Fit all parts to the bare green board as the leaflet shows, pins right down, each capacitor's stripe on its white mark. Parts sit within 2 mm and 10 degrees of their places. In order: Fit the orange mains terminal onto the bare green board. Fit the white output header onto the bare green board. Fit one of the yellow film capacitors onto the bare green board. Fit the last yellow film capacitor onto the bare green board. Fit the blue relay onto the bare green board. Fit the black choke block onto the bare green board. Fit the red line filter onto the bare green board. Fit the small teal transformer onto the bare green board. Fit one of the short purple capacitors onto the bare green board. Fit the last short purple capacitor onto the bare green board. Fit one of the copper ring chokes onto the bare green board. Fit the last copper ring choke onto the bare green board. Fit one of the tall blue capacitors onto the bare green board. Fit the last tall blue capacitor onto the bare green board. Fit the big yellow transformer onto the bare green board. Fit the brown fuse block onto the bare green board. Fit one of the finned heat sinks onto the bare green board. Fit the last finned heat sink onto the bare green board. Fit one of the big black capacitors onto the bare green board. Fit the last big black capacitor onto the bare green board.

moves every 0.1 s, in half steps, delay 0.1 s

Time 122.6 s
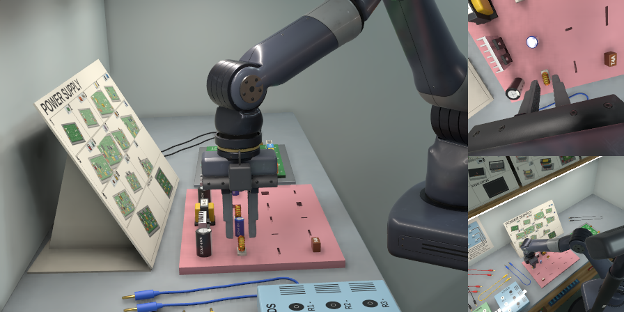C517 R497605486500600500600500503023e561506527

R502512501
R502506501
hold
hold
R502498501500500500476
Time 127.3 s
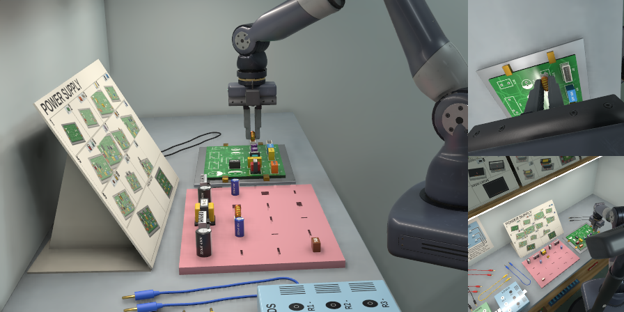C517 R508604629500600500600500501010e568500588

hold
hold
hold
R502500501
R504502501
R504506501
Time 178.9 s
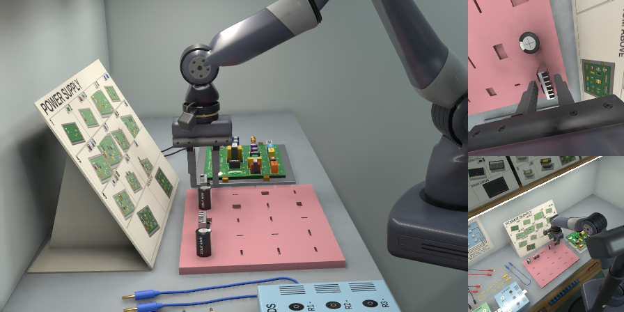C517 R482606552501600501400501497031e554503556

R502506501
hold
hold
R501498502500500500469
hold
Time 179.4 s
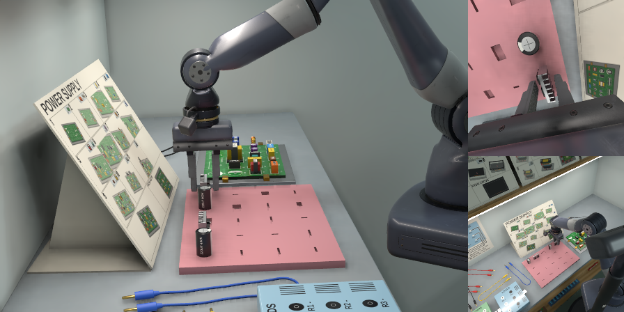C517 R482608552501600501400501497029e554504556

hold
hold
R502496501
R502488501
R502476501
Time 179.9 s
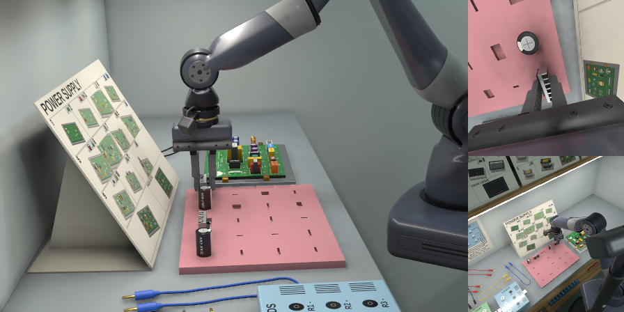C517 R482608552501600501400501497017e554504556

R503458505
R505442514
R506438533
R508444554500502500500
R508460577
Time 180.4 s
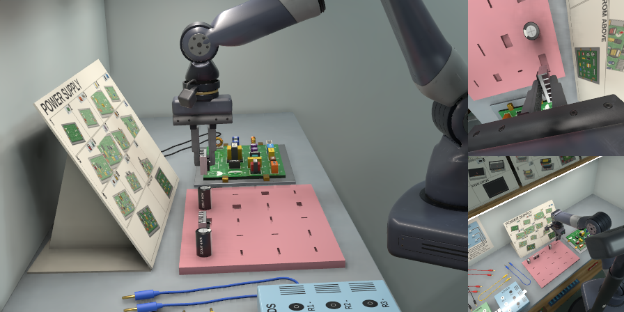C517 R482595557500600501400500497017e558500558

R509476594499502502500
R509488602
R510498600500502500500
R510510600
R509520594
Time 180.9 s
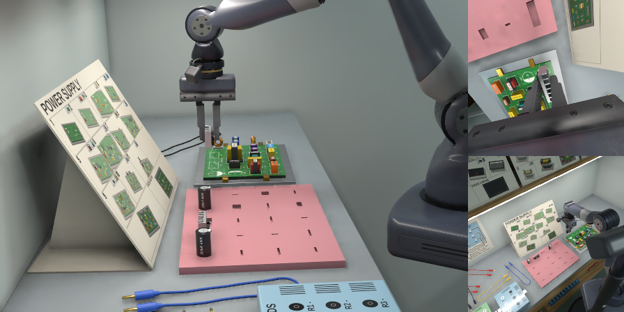C517 R484591582500600499400500499017e562499567

R507534574
R506548554502502501500
R505544528
R503534511
R501520502
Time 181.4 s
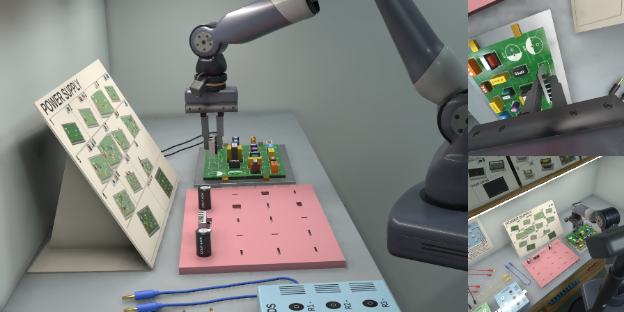C517 R485601597500600500400500500017e558502575

R502510501
hold
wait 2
R502500501
R501502502
R501504502
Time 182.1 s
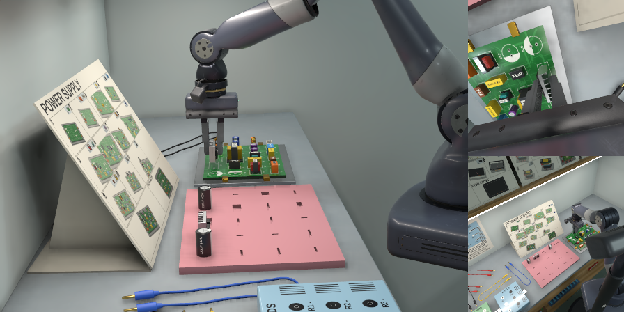C517 R485604598500600500400500500017e557503576

R501506502
R502506501
R502508501
R502508501
R502508501
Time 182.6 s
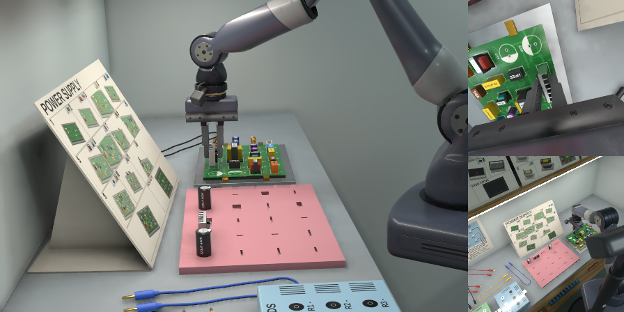C517 R485606598500600500400500500017e556504576

R502504501
hold
R502500501
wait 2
R502500501500500500510
R502500501500500500508
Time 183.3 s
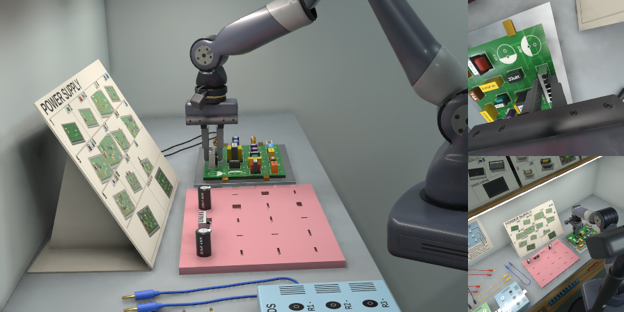C517 R485607598500600500400500500018e555505576

hold
hold
R502492501
R502482501
R503466497
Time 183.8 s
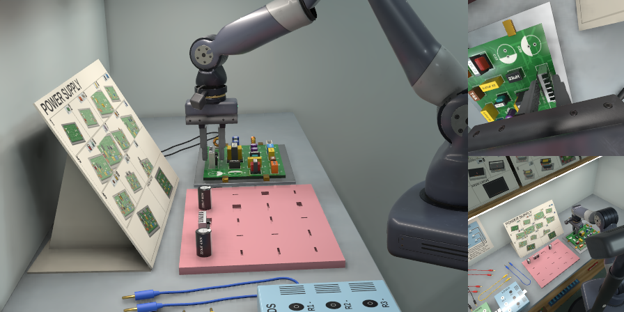C517 R485606598500600500400500500025e555505576

R503446490
R502434471
R501436444
R501446421500498500506
R501458407
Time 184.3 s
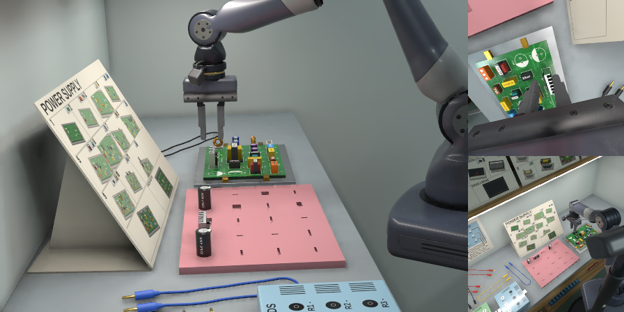C517 R485592589500600501400500500025e561500572

R501472399
R501484397498500499500
R500488394
R499492396
R499494396
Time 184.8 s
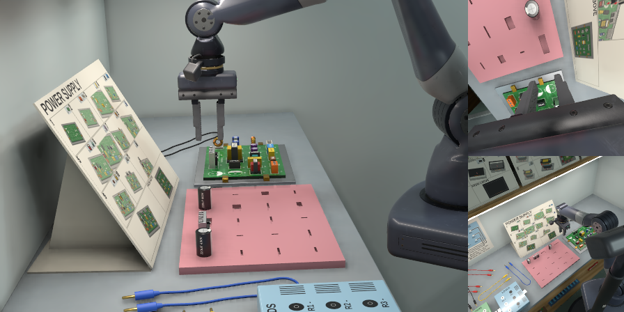C517 R484586561500600501400500499031e564497561

R499496396498498499500
R500498394
R499502396
R499504398
R501508399499498502500
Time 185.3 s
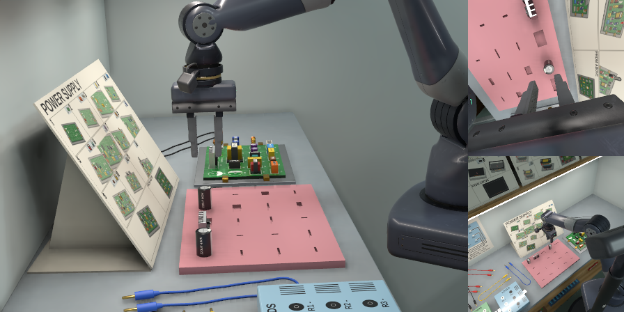C517 R483586532500600501400500498031e562498550

R499512396
R500520401
R499532415498500499500
R499542435
R500542461
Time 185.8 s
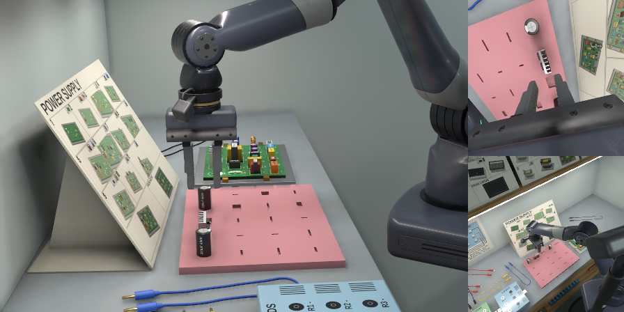C517 R483592506500600501400500498031e558504538

R502532484
R502518499
hold
R502500501
hold
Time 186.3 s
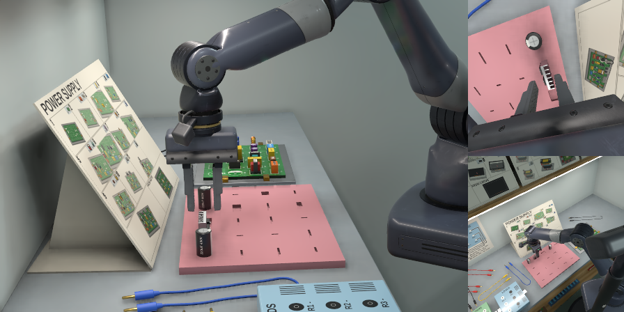C517 R483599502500600500400500497031e555507535

hold
R499510502
R499520502
R499528502
R499530502
R501526502
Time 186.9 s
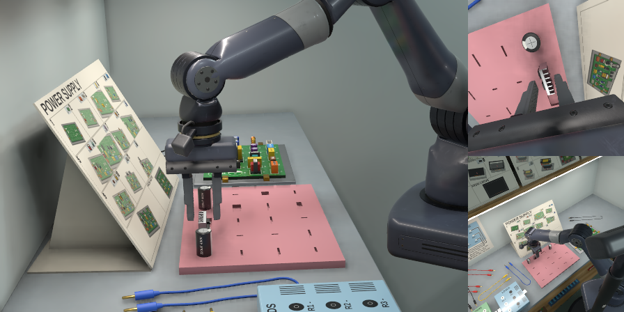C517 R482604502500600500400500497031e554509534

R504518501
R502510501
R500506500500500500469
hold
hold
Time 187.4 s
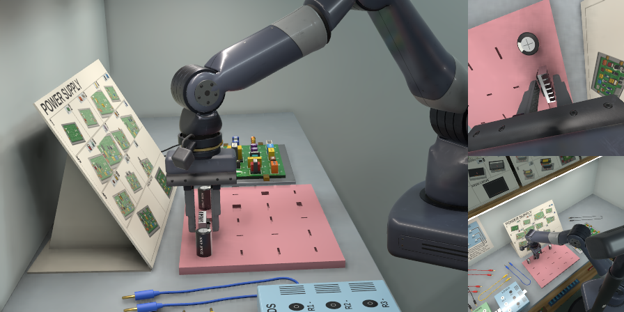C517 R482608502500600500400500497022e552510533

hold
R502496501
R502488501
R503474503
R503454511500506500500
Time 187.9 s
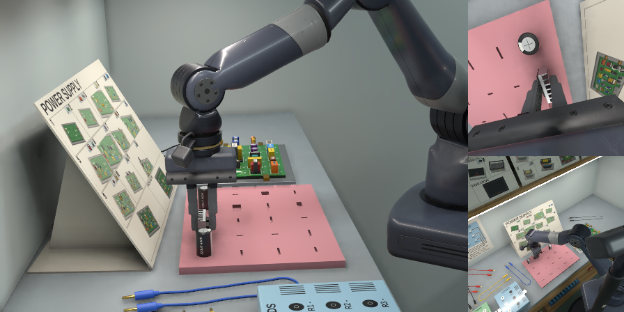C517 R482606502500600500400500497017e552510533

R503440519500514500500
R503442534500526500500
R503450549500538500500
R503462563500550500500
R504472569501556498500
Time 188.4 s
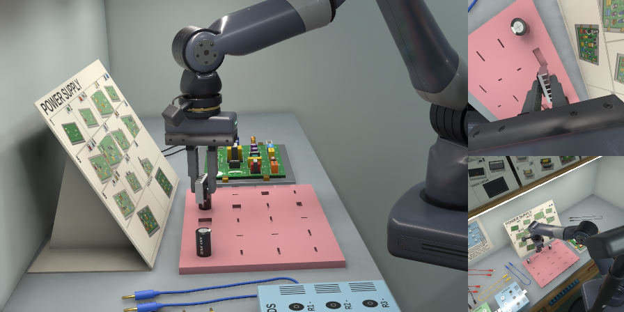C517 R483593511500600500402500521017e557504539

R503478573501558498500
R503484573500556500500
R503486573500556500500
R503488571500558500500
R504492569500556500500
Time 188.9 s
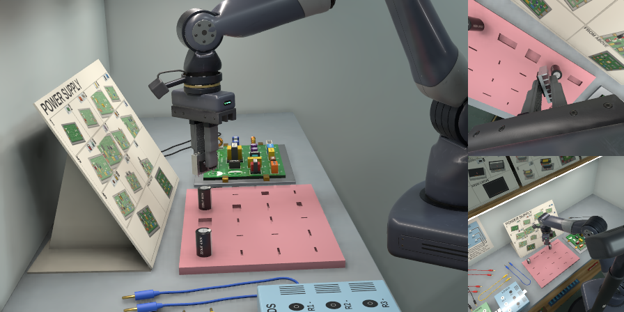C517 R483588531500600500428500569017e561500548

R503494571500556500500
R503494573500556500500
R503494573500556500500
R505496572500558500500
R504496569500556500500
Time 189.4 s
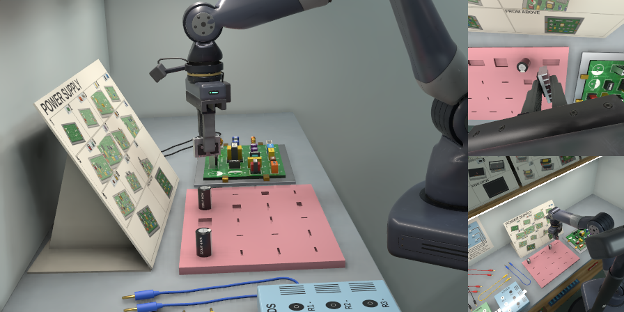C517 R484587550500600499474501597017e563498556

R503496573500556500500
R503498573501558498500
R505500572501558498500
R503500571502556501500
R503500573502556501500
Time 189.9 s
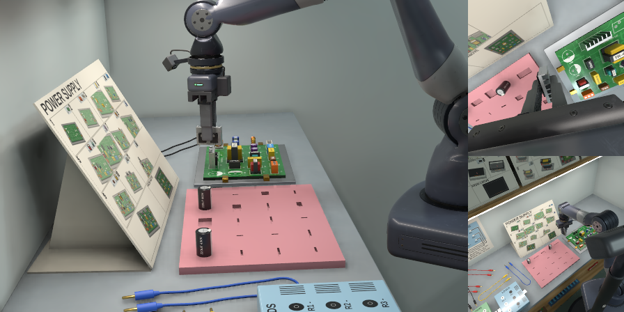C517 R484587570501600499529500596017e563497563

R503500571500556500500
R503502571500556500500
R505504572500556500500
R504506569500556500500
R503506571500556500500
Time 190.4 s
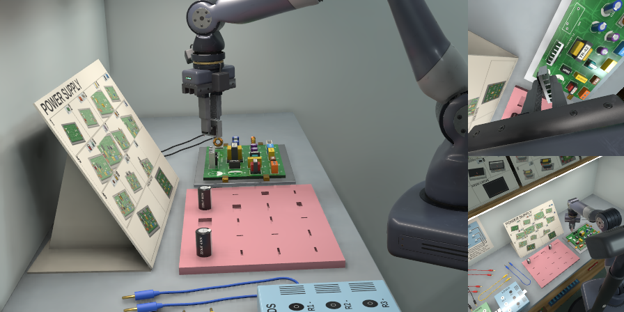C517 R485588590500600499574500567017e562499570

R503510573502558501500
R505514572502558501500
R504518569500554500500
R503524565500550500500
R502536552500540500500
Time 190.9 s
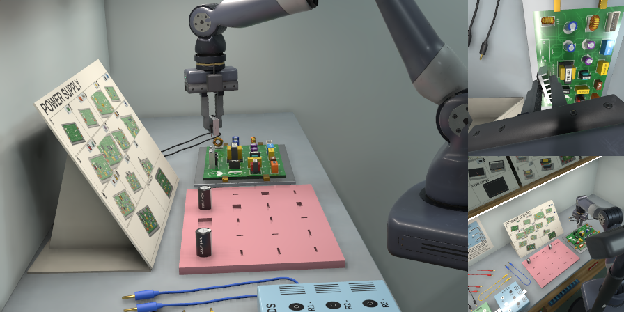C517 R485592609500600500598500520017e559502579

R504544538499532502500
R502542521501518502500
R502536507502506501500
R502522501
R502508501
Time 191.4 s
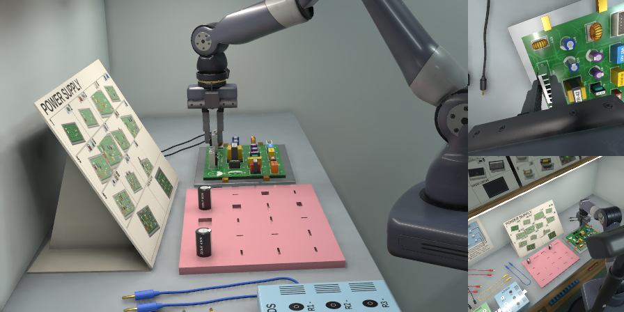C517 R485603616500600500600500500017e556507584

R502500501
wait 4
R502498499
hold
hold
hold
R502500501
R503502503
R503504503
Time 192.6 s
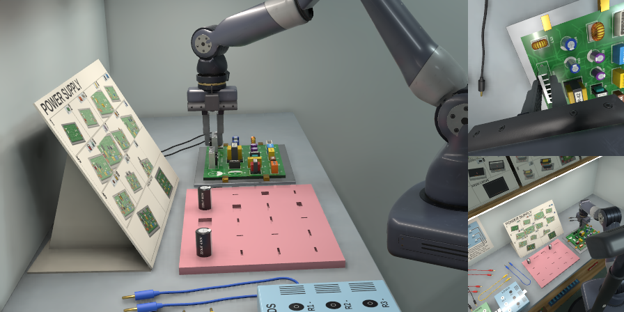C517 R485604616500600500600500500017e555507584

R502506501
R502508501
R502508501
R502506501
R502506499
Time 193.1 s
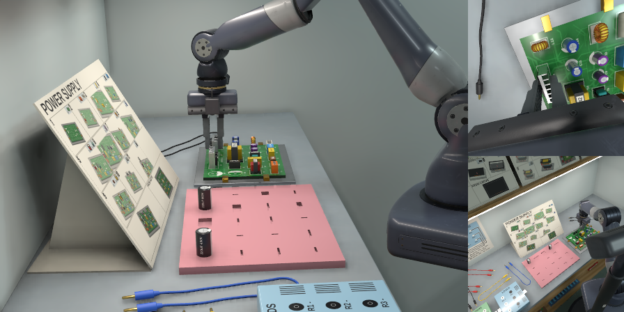C517 R485606616500600500600500500017e554508585

R502506499
hold
hold
R502500501500500500510
R502500501500500500508
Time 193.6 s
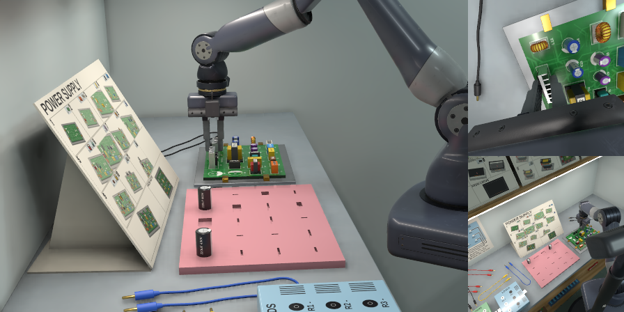C517 R486607616500600500600500500017e554508585

hold
hold
R502492501
R502482501
R504466495
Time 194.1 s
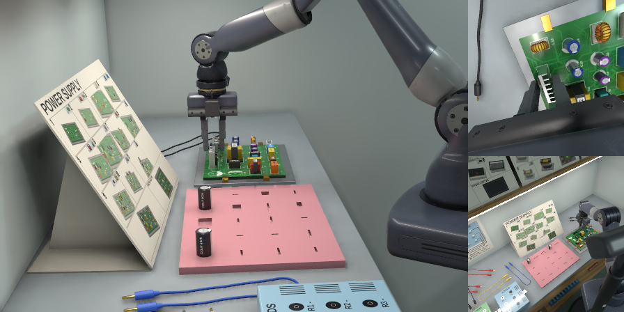C517 R485606616500600500600500501025e554508585

R504450487
R501444465
R502450434
R500464409
R501476397
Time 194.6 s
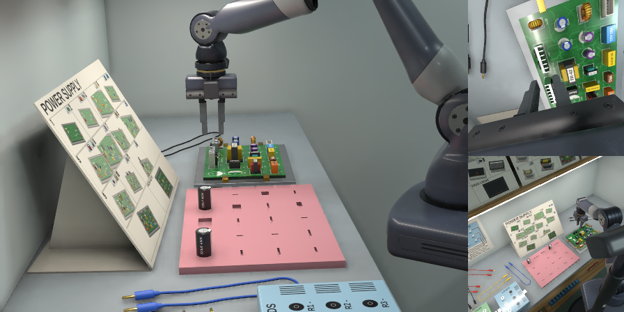C517 R485594606500600501600500500025e559503579

R501484390498498499513
R501488390
R501492390
R500492388
R501494390
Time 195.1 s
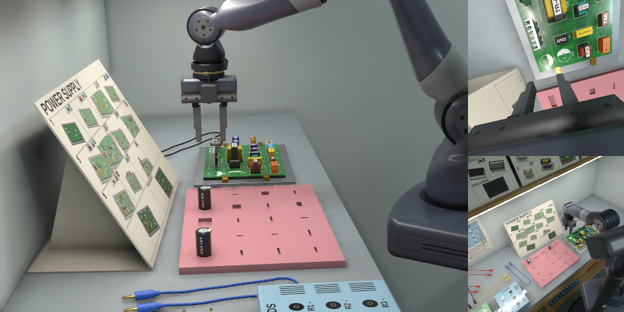C517 R485591576500600501600500501038e562498567

R501496390
R501496390
R501496390
R501498392
R501500392498498501500
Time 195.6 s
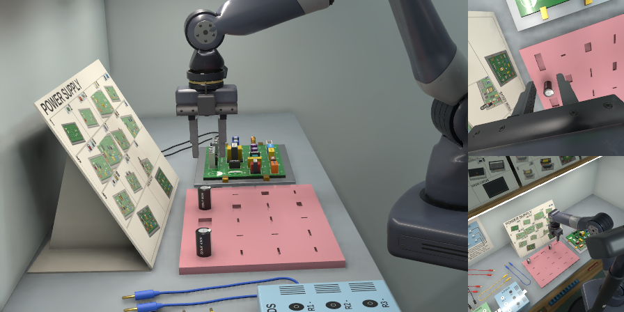C517 R484590545500600501600500501038e562498555

R499502390
R499500390
R501502390
R501504390
R501506392500498500500
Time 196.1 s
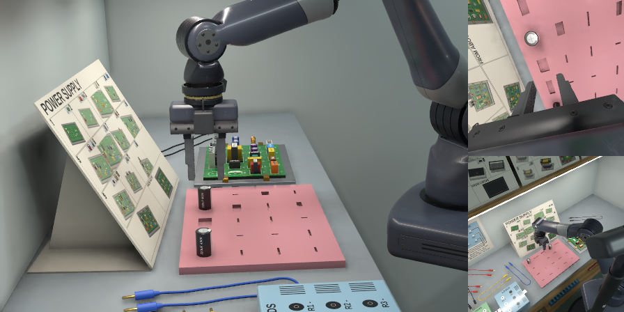C517 R484591515500600500600500502038e560502543

R501510390
R501516399
R501522415498500499500
R500524440
R501524467
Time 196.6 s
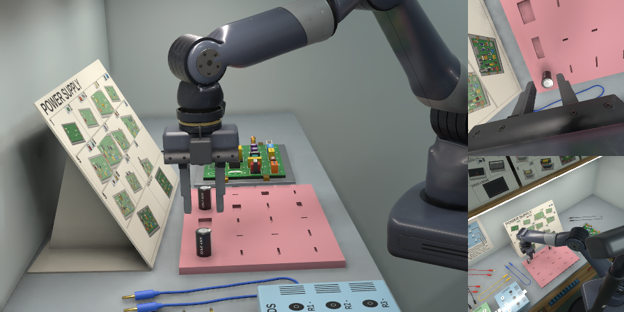C517 R483595488500600501600500503038e555510529

R501518490
hold
R502500501
hold
hold
R501506502
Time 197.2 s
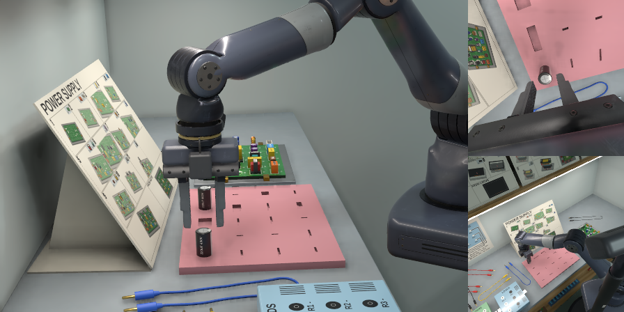C517 R483599485500600500600500503038e553513526

R499514504
R499520504
R499520502502500501500
R501516502
R502510501
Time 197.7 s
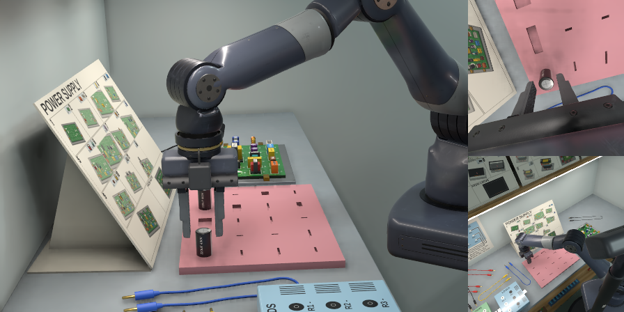C517 R483603485500600501600500503038e552514525

R502506501
R502504501500500500462
hold
hold
hold
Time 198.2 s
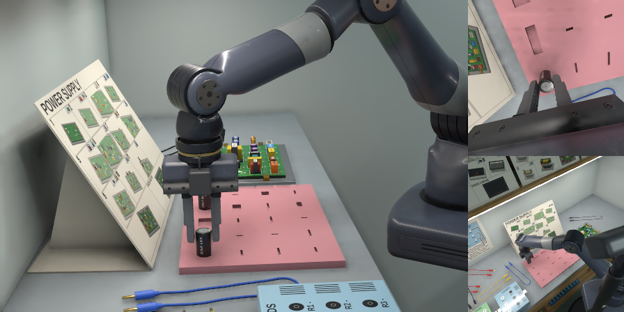C517 R483605485500600501600500503024e551515525

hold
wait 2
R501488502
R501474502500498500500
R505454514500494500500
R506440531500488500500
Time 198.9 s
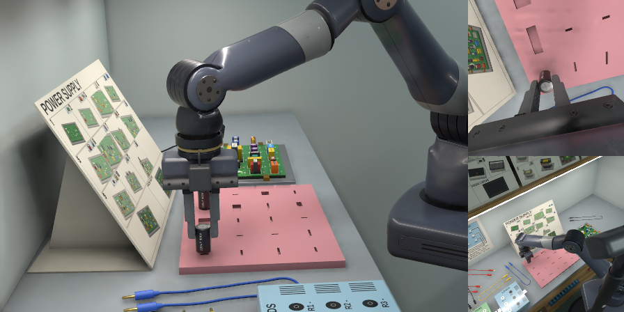C517 R483602485500600501600500504023e552514525

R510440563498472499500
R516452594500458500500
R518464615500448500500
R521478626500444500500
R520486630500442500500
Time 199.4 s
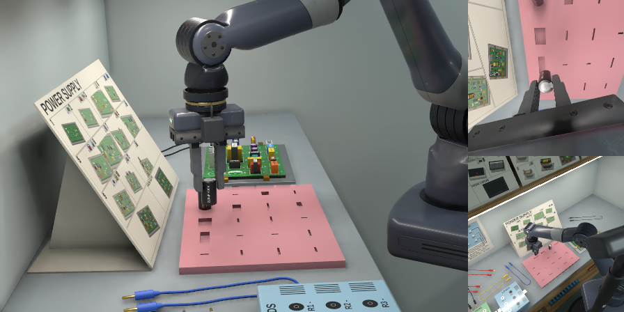C517 R486589505500600500594500533025e560503537

R521492628502440501500
R520496632502438501500
R522498632502440501500
R521502634502440501500
R520506632502440501500
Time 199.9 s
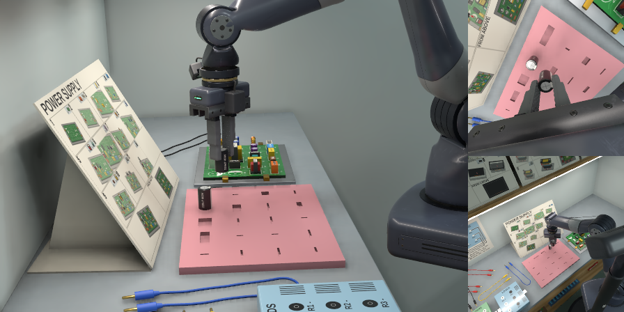C517 R491587540500600500562501579023e569495553

R519512628502440501500
R519518628502442501500
R517528611502450501500
R515538587502460501500
R509542557502474501500
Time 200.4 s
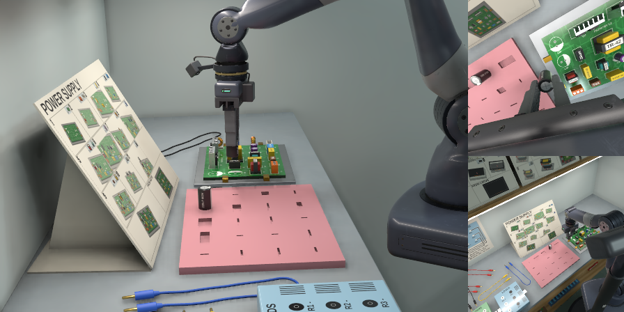C517 R496592574500600499513501599023e571493565

R505538528502488501500
R502526509
R501512502500498500500
R502504501
hold
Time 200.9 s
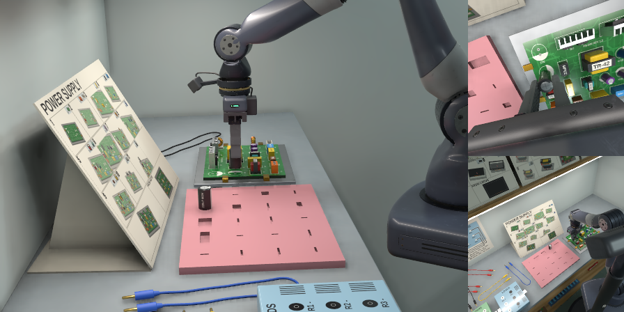C517 R497600582500600500500500600023e568495568

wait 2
R500500500
R500502500502500501500
R499504502
R500506500
R502508501
